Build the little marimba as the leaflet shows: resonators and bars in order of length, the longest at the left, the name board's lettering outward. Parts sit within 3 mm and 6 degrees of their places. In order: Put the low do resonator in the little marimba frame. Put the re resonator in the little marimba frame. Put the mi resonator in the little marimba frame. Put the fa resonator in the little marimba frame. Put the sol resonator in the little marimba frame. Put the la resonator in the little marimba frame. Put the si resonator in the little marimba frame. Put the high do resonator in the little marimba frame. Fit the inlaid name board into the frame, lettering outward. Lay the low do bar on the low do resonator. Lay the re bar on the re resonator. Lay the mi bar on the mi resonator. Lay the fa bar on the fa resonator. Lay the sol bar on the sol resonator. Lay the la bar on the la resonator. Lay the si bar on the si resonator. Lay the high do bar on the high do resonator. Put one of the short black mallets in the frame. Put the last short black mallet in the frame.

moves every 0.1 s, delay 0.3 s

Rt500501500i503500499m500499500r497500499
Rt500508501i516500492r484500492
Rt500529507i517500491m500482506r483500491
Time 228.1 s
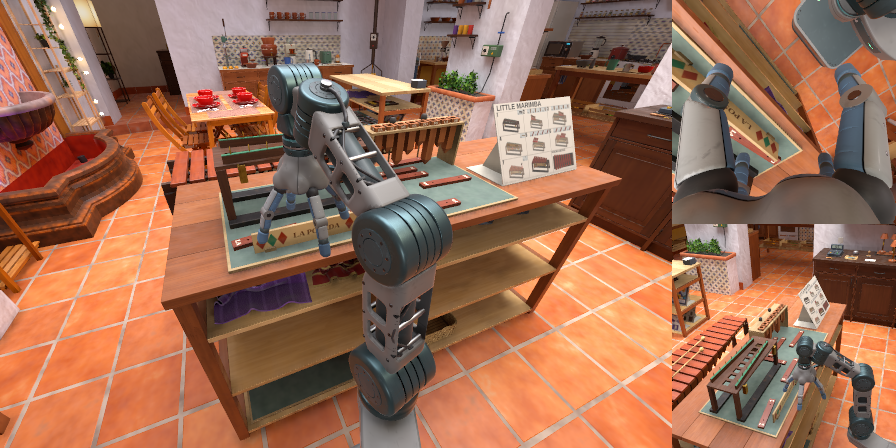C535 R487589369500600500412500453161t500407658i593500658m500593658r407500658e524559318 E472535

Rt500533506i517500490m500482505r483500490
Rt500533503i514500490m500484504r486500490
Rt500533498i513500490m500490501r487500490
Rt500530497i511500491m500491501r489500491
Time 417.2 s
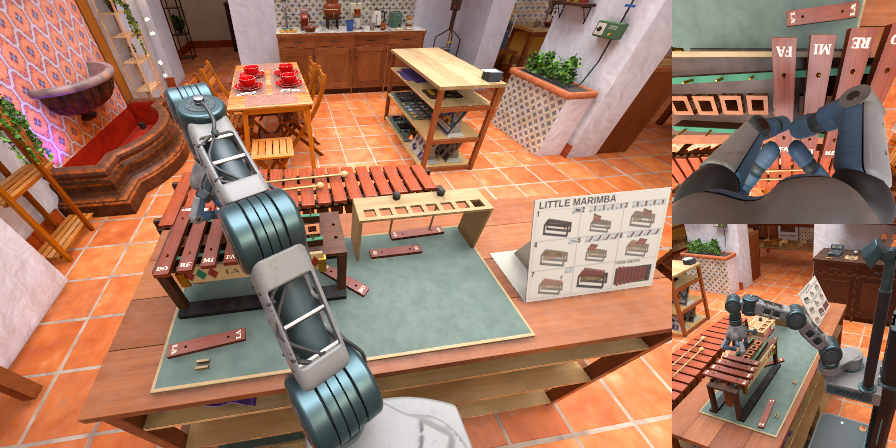C543 R440616373500600500420500559005t500499657i521500625m500523629r479500625e479571316 E492543

Rm500509504
Rm500509504
Rm500509504
Rm500510503
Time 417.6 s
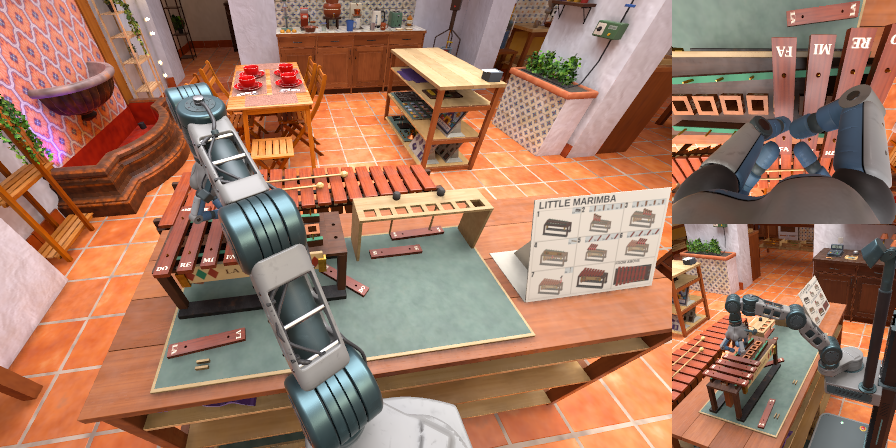C543 R440616373500600500420500559015t500500657i521500625m500534635r479500625e479571316 E492543

Rm500509503
Rm500507503
hold
Rt500493501m500496503
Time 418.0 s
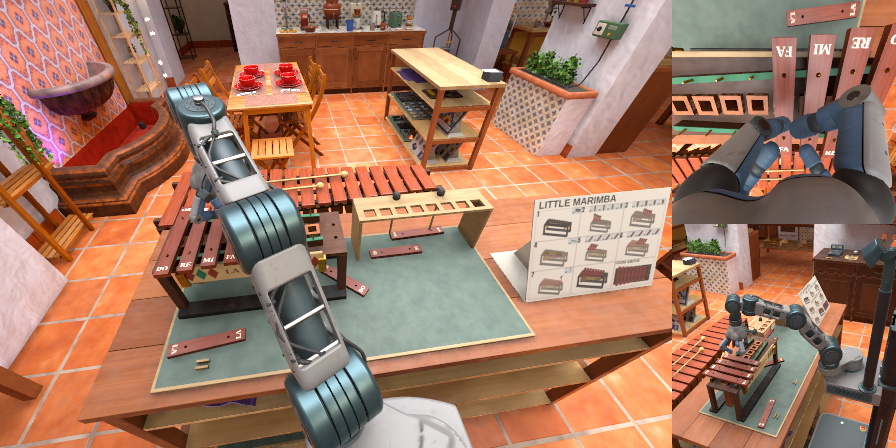C543 R440616373500600500420500559026t500500657i521500625m500545639r479500625e479571316 E492543

Rt500504496m500496503
Rt500518488
Rt500518487m500496502
Rt500515488m500498502
Rt500508491m500499502
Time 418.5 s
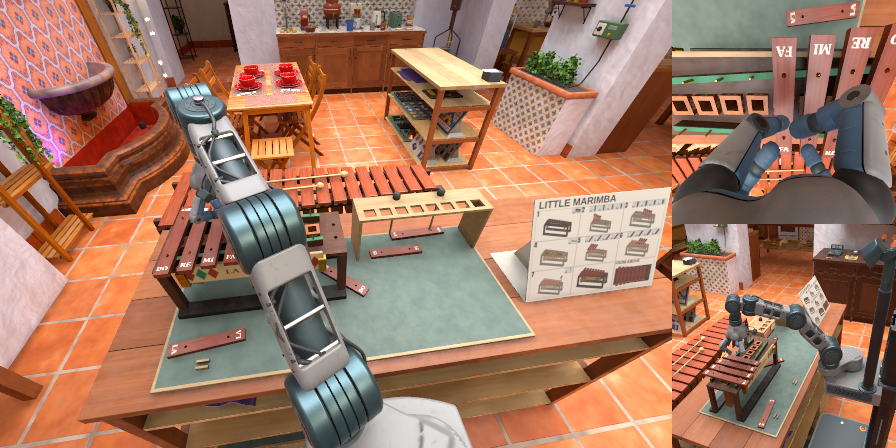C543 R440616373500600500420500559025t500501655i521500625m500545643r479500625e479571316 E492543

Rt500507491m500501502
Rt500505492m500502502
Rt500504492m500502502
Rt500504492m500502502
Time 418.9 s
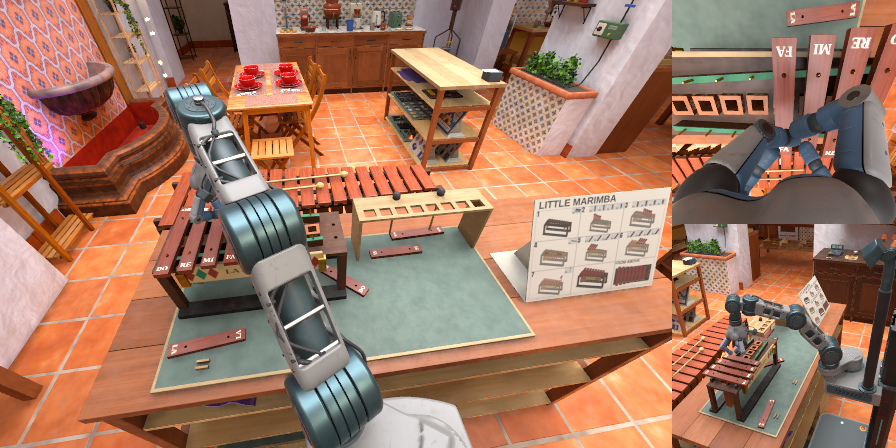C543 R440616373500600500420500559005t500519642i521500625m500543645r479500625e479571316 E492543

Rt500503492m500503502
Rt500503492m500503502
Rt500502492m500503502
Rm500503502
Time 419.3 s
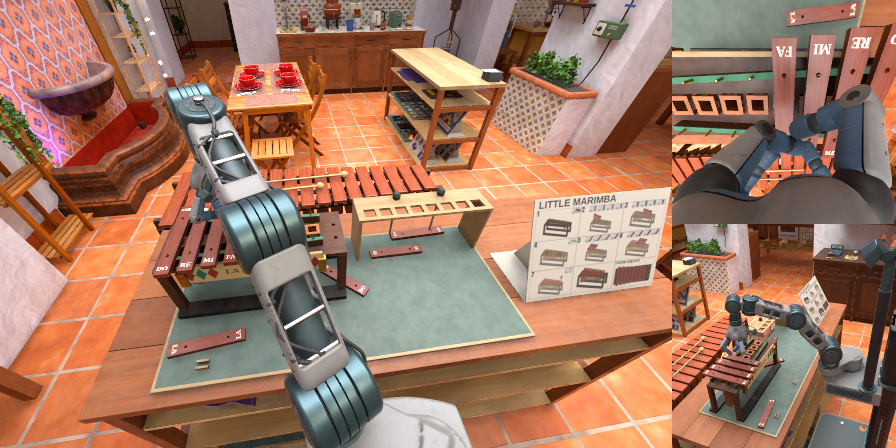C543 R440616373500600500420500559001t500526630i521500625m500545647r479500625e479571316 E492543

R508500500499501500500m500503502
R522500499499504500500m500503502
R538499498500507500500m500503502e517487482
R549499496500509500500m500503502
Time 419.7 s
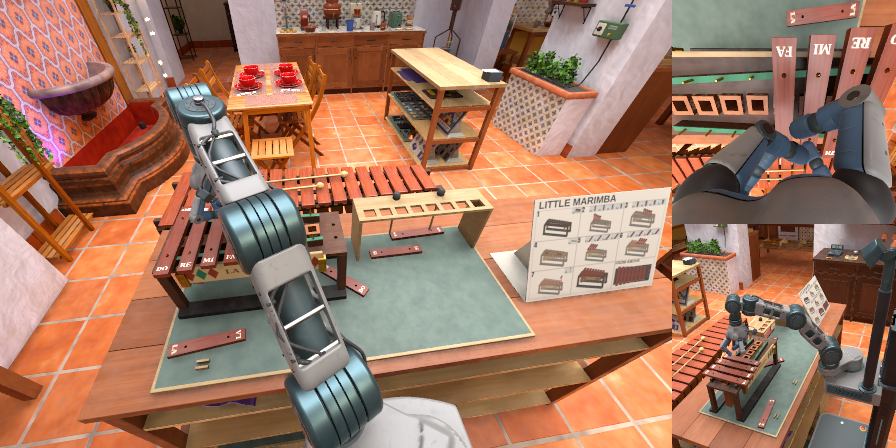C543 R440616373500600500420500559002t500528621i521500625m500549650r479500625e479571315 E492543

R554499495500510500500m500503502
R556500496500511500500m500504502
R556500496500511500500m500504502
R556500496500510499500m500504502
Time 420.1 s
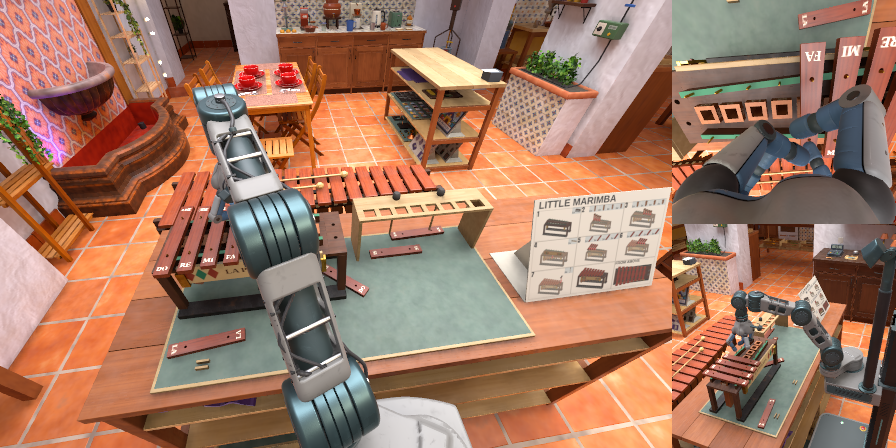C543 R457616372500600500426500568006t500528620i521500625m500553652r479500625e488565307 E492543

R556501496500510499500m500504501
R557501496500511500500m500504501
R556500496500511500500m500504501
R555500496499511500500m500504501
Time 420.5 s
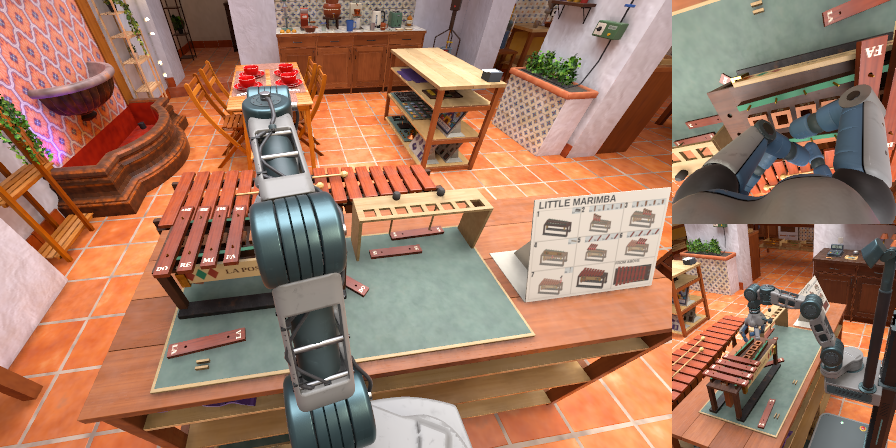C543 R481616371500600500438500578011t500528620i521500625m500558654r479500625e497560300 E492543

R556501497499511500500m500504501e511500499
R556502497500511500500m500504501e510502500
R554504495500511500500m500504501e510502502
R555507496500513500500m500504501e512500504
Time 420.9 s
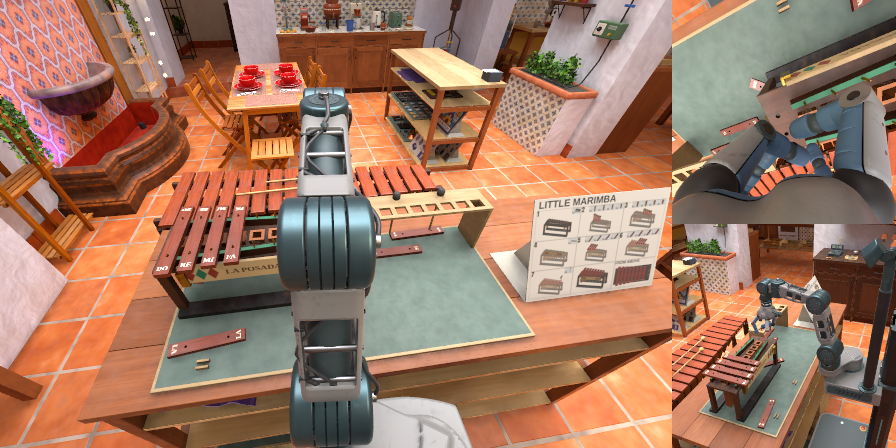C543 R505616369500600500451500587015t500528620i521500625m500562656r479500625e503558297 E492543

R554513497500515500500m500504501e514500506
R552519497500517500500m500504501
R549525497500514500500m500504501
R545531497500509500500m500504501
